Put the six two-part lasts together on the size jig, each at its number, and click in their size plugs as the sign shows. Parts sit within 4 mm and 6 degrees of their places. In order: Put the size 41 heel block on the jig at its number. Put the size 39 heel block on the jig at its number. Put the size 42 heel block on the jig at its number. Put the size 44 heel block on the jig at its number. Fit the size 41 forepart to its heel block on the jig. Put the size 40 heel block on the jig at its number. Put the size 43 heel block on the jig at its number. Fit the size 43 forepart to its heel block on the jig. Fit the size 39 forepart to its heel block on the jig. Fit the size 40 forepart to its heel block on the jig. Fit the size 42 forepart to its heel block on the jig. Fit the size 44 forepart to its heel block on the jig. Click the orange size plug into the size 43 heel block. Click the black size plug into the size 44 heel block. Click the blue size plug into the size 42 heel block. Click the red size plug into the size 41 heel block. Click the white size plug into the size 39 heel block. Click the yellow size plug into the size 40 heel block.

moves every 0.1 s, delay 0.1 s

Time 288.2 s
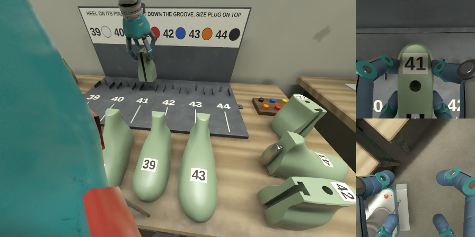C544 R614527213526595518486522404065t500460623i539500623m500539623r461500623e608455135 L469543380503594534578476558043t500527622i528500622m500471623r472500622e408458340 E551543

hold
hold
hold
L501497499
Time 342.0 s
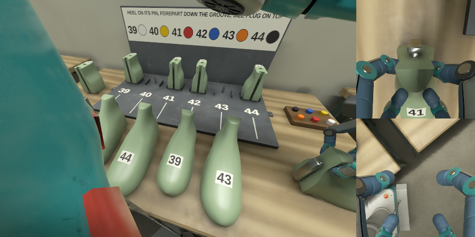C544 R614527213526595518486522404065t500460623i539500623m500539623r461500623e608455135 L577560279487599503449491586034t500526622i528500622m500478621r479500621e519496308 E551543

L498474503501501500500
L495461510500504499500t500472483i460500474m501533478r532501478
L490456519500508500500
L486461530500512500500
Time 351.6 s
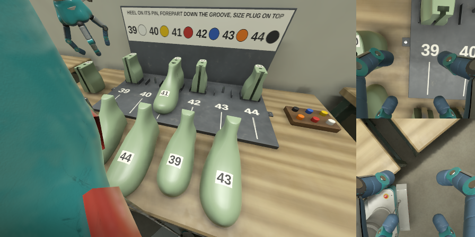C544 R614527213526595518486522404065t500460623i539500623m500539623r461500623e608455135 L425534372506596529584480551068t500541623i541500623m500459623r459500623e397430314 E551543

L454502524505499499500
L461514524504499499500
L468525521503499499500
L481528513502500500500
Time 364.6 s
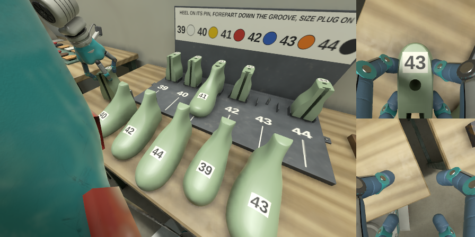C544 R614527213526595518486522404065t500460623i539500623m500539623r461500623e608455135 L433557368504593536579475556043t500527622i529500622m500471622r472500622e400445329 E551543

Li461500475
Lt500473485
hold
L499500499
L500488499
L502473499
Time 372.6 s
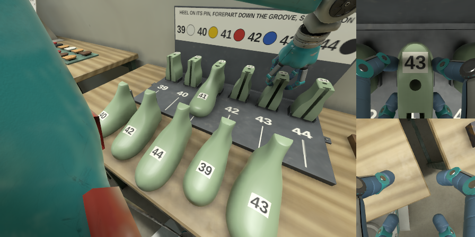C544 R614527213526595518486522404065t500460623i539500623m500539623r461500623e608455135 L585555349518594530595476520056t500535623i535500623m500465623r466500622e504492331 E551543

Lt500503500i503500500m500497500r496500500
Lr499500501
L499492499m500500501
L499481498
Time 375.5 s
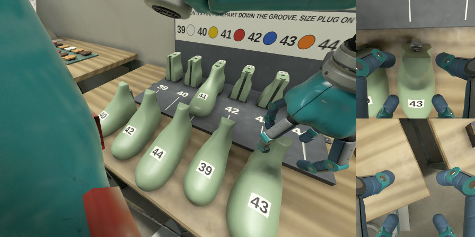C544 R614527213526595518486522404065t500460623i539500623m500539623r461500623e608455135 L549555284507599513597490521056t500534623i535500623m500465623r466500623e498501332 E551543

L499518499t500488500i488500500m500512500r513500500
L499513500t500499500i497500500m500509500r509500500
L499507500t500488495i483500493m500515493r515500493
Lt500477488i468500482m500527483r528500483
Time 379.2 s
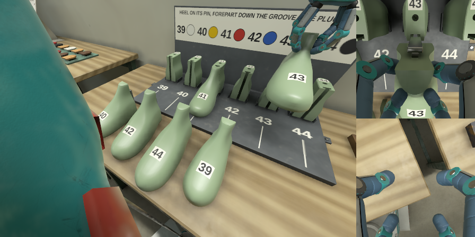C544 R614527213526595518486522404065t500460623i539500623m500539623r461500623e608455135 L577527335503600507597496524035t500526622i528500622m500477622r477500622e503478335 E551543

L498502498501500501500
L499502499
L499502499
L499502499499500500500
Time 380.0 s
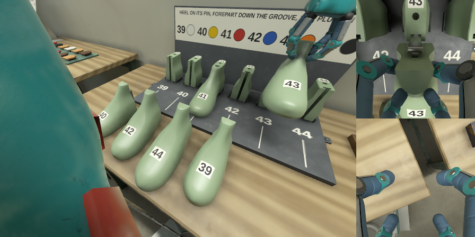C544 R614527213526595518486522404065t500460623i539500623m500539623r461500623e608455135 L577531335502600508597496524035t500526622i528500622m500477622r477500622e503480335 E551543

L499502499
L499502499
L499502499
L499502499
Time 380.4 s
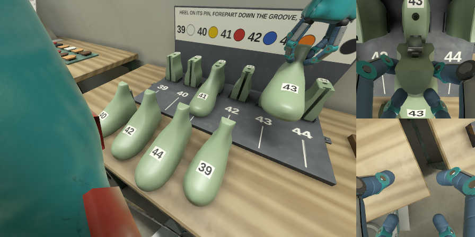C544 R614527213526595518486522404065t500460623i539500623m500539623r461500623e608455135 L577533335502600508597496524035t500526622i528500622m500477622r477500622e503481335 E551543

L499502499
L499502499
L499502499
hold
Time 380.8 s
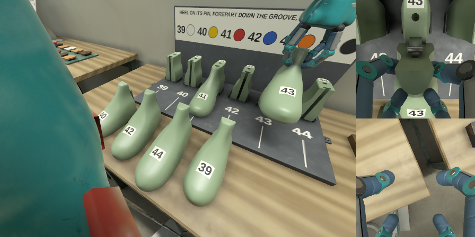C544 R614527213526595518486522404065t500460623i539500623m500539623r461500623e608455135 L577535335502600508597496524035t500526622i528500622m500477622r477500622e503482334 E551543

Lt500473485m501535474
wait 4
L498496499
hold
hold
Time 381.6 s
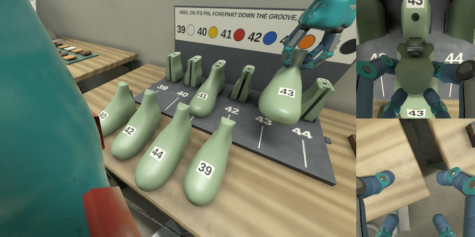C544 R614527213526595518486522404065t500460623i539500623m500539623r461500623e608455135 L576535335502600508597496524035t500526622i528500622m500477622r477500622e503482334 E551543

hold
L499505499
L499513499e499513497
L499518499499499500500e499515497
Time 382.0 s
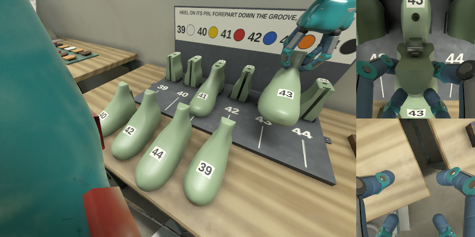C544 R614527213526595518486522404065t500460623i539500623m500539623r461500623e608455135 L576539335502600508597496524035t500526622i528500622m500477622r477500622e503485334 E551543

L499519499m501535474r534499477
L499521499m501535474r534499477
L499521499m501535474r534499477
L499521499500500500500m501535474r534499477
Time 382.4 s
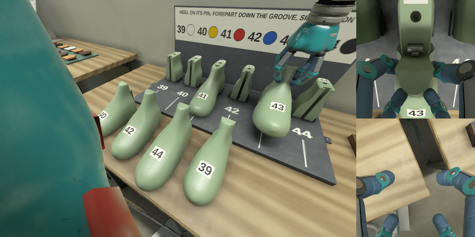C544 R614527213526595518486522404065t500460623i539500623m500539623r461500623e608455135 L577549335503600507597496525035t500526622i528500622m500477622r477500622e503490333 E551543

L499519499m501535474r534499477
L499514499i461499474m501535474r534499477
L499509499i461499474m501535474r534499477
L499503499i461499474m501535474r534499477
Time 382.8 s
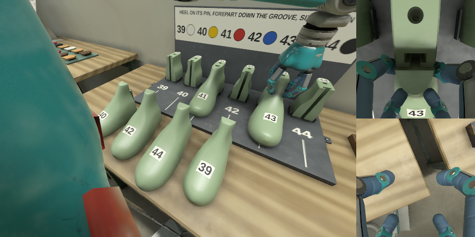C544 R614527213526595518486522404065t500460623i539500623m500539623r461500623e608455135 L577557335503600508597495525035t500526622i528500622m500477622r477500622e503494331 E551543

Li461499474m501535474r534499477
Li460499474m501535474r534499477
Lm501535473r534499477
L499499499500500500500t500479490i468499482m501529482r527499484
Lt500493497i488500496m501511495r510500496
Lt500501500i501500500m500499500r499500500
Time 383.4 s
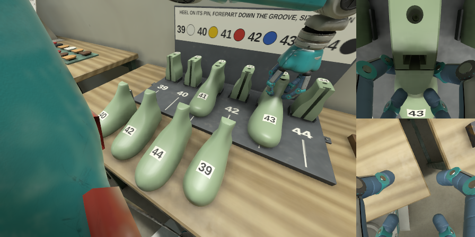C544 R614527213526595518486522404065t500460623i539500623m500539623r461500623e608455135 L577557335503600508597495525037t500527622i529500622m500477622r478500622e503494331 E551543

Lt500502500i502500500m500498500r498500500
Lt500503500i503500500m500496500r496500500
L499500500t500503500i503500500m500495500r495500500
Lt500509501i509500501m500488501r488500501
Lt500511501i509500501m500489501r489500501
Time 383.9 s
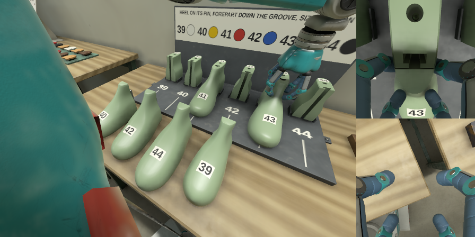C544 R614527213526595518486522404065t500460623i539500623m500539623r461500623e608455135 L576557335503600508597495525044t500531622i532500622m500473622r474500622e503494331 E551543

Lt500507501i504500501r491500501
Lt500502500i501500500
L499496500t500499500m500498500r497500500
L500485500
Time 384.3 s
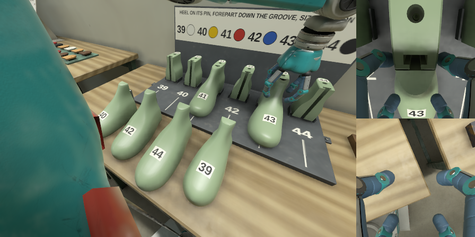C544 R614527213526595518486522404065t500460623i539500623m500539623r461500623e608455135 L576557335503600508597495525062t500539623i538500623m500463623r464500623e503494331 E551543

L498473499m500499500r499500500
L492461494
L483457487m500499500r499500500
L471465479501501499500
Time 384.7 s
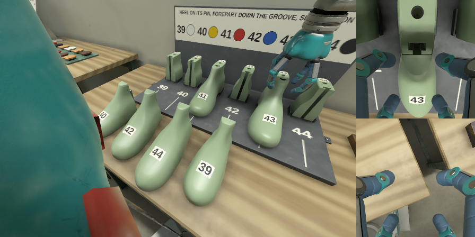C544 R614527213526595518486522404065t500460623i539500623m500539623r461500623e608455135 L574544333503600508597495525062t500538623i538500623m500463623r463500623e500487336 E551543

L461479471501502499500
L456490468
L455496467501501500500
L454498466501502500500
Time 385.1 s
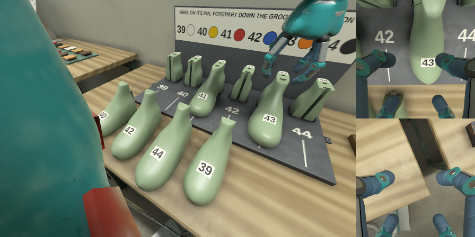C544 R614527213526595518486522404065t500460623i539500623m500539623r461500623e608455135 L558536321505599510597493523062t500538623i538500623m500462623r462500623e488487344 E551543

L454499466501502500500
L454500466
L456504467500501500500
L460514470501501500500e489519500
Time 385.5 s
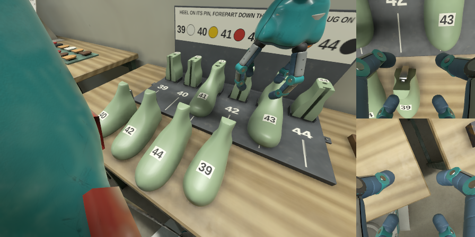C544 R614527213526595518486522404065t500460623i539500623m500539623r461500623e608455135 L538536306507599512598491520062t500538623i538500623m500462623r462500623e480490347 E551543

L465524474501501500500e491524497
L478528483500501500500
L492525493
L498515497
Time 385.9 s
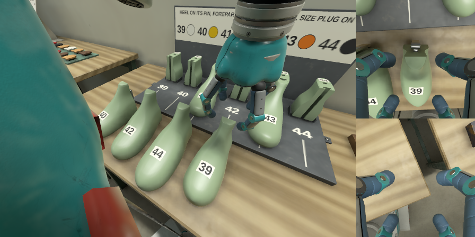C544 R614527213526595518486522404065t500460623i539500623m500539623r461500623e608455135 L526547297507599513598490519062t500538623i538500623m500462623r462500623e477499346 E551543

hold
hold
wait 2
L500499500
L500499501
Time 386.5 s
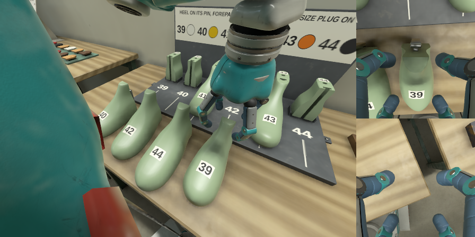C544 R614527213526595518486522404065t500460623i539500623m500539623r461500623e608455135 L526550297507599513598491519062t500538623i538500623m500462623r462500623e477499346 E551543

L500499501
L500499500
hold
hold
L498506498
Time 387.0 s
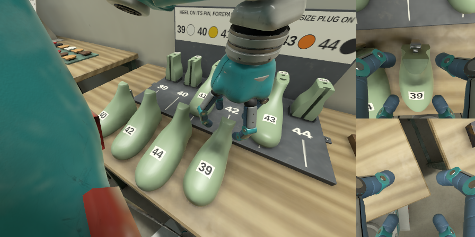C544 R614527213526595518486522404065t500460623i539500623m500539623r461500623e608455135 L526550297507599513598491519062t500538623i538500623m500462623r462500623e476499346 E551543

L497513497t500496500i496500500m500504500r504500500
L498518498t500488500i488500500m500512500r511500500
L499521499t500488500i488500500m500512500r512500500
L500518499500499499500t500488500i488500500m500512500r512500500
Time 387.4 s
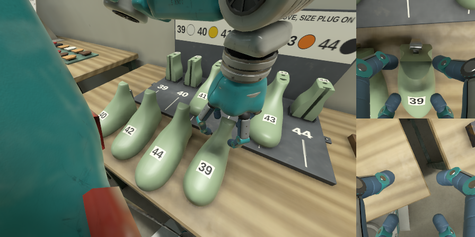C544 R614527213526595518486522404065t500460623i539500623m500539623r461500623e608455135 L526558296507599513598491519046t500529623i531500624m500470623r469500623e475504344 E551543

L499513499t500501500i499500500m500511500r512500500
L499507500500500500500t500493497i489500496m500508497r507500497
L499503500t500482491i472500487m500521488r520500489
Lt500485495i479500492m500515492r513500493
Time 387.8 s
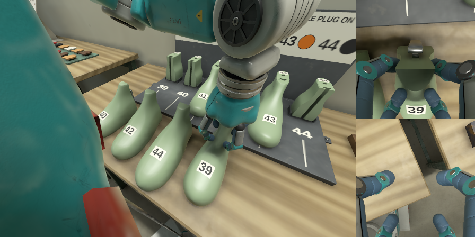C544 R614527213526595518486522404065t500460623i539500623m500539623r461500623e608455135 L526561296507599513598490519036t500527623i528500623m500478622r478500621e475506344 E551543

Lt500488496i482500493m500513494r511500495
Lt500487495i481500492
Lt500486494i480500491m500513495r510500497
Lt500485493i478500490m500514494r511500496
hold
Lt500483493i476500489m500516493r513500495
Lt500482492i475500488m500517492r514500494
L499499500t500481492i473500487m500519491r515500493
L499489500t500481491i472500486m501520490r517500492
L499475500t500480491i471500485m501519491
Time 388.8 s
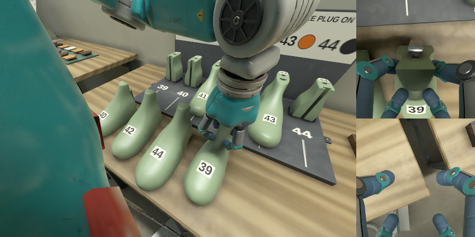C544 R614527213526595518486522404065t500460623i539500623m500539623r461500623e608455135 L525560296507599512598491519033t500527623i527500623m500480620r480500620e475505344 E551543

L499460502t500479490i470501484m501519490r518501491
L497451505500500500500t500478489i469501483m501520489r519501490
L495449510t500477489i468501482m501521488r520501489
L493449516t500477488i467501481m501522487r521501488e492458514
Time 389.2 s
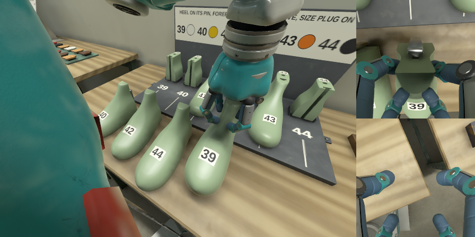C544 R614527213526595518486522404065t500460623i539500623m500539623r461500623e608455135 L525543298507599512598490519032t500526622i527500623m500480621r480500621e475494348 E551543

L490453523t500476487i466501480m501523486r522501487e481453516
L488460529t500475487i466501479m501524486r523501486e471459514
L485468535499499501500i465501478m501525485r524501486
L483474541t500474486i464501477m501526484r525501485
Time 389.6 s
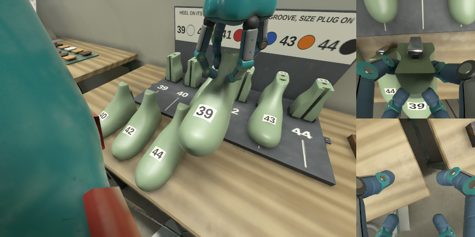C544 R614527213526595518486522404065t500460623i539500623m500539623r461500623e608455135 L520525309507599512598490519032t500526622i527500623m500481621r480500621e463477354 E551543

L481482545t500473485i463501476m501527483r526501484
L481488546499499500500i462501475m501528482r527501483
L481492547t500472484i461501474m501529481r528501482
L481493547499499501500t500471483i460501472m501529479r529502480
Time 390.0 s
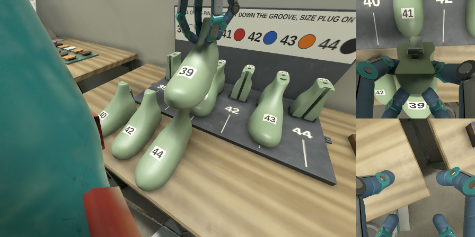C544 R614527213526595518486522404065t500460623i539500623m500539623r461500623e608455135 L512518329507599511597491521032t500526622i527500623m500481621r480500621e441470354 E551543

L480493547i460501471m501530478r530502479
L480493548i460502472m502530479r530502480
L480493547500499500500i460502472m502530479r530502480
L481493547i460502472m502530479r529502480
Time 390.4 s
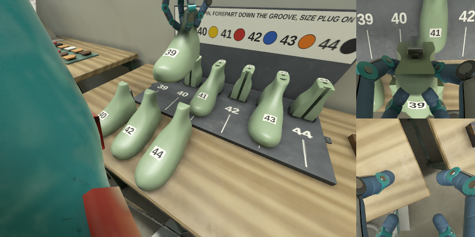C544 R614527213526595518486522404065t500460623i539500623m500539623r461500623e608455135 L502516353506599510597492522031t500526622i527500622m500481621r480500621e427464351 E551543

L481493547499499501500i460502472m502530479r529502480
L481493548i460502472m502530479r529502480
L481494547i460502472m502530479r529502480
L481498545500499500500i460502472m502530479r529502480
